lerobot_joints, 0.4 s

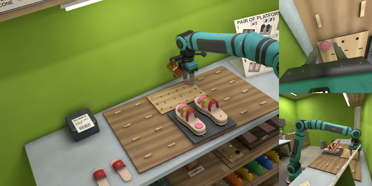R joints 11 18 87 0 75 -81, 817 -152 864, 0 0 -100, -94 35 0, 52. Camera 15 870 1746, 62 -53 -58, -71 -69 -13
{"j1.pos": 11.3, "j2.pos": 18.0, "j3.pos": 87.2, "j4.pos": -0.1, "j5.pos": 74.5, "j6.pos": -80.9, "grip.pos": 47}

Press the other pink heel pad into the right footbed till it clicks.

{"j1.pos": 11.4, "j2.pos": 18.1, "j3.pos": 87.8, "j4.pos": -0.1, "j5.pos": 73.7, "j6.pos": -81.0, "grip.pos": 47}
